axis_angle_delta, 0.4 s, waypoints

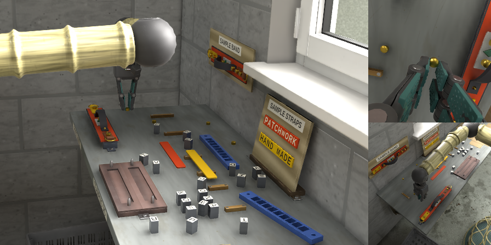R 685 142 69, 0 -1 -100, -98 22 0, 13. Camera 88 -1552 612, 41 86 -32, 91 -42 4

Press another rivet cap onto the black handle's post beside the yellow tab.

position: -7.2 5.1 -0.2; rotation: 0.06 0.01 1.00 4.0; gripper: 0.0
